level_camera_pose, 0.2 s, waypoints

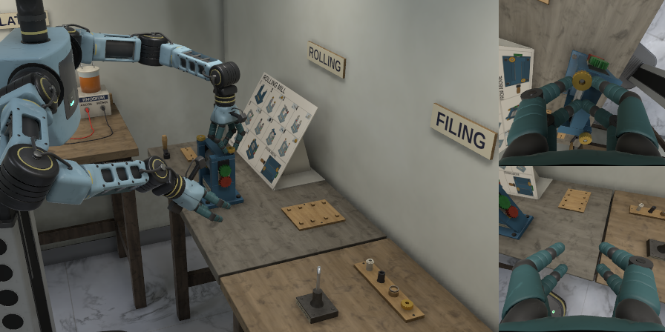R -88 704 1228, 61 64 47, 61 0 -79, 47, tips 19 -31 131, 19 32 131, -19 31 131, -19 -31 131. L -72 695 1578, 0 100 -1, -77 0 -64, 21, tips 19 19 130, 19 -18 130, -19 -6 126, -19 6 126. Base. Camera 1681, 0 44 90, 100 0 0
R478676557561564547561500421047t500500500i500500500m500500500r500500500 L482674644500600499423500436021t500500500i500500500m500500500r500500500 B500500500

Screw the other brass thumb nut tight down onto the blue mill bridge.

L485674646500600500400500500006t500484494i500525488m500510494r500490494
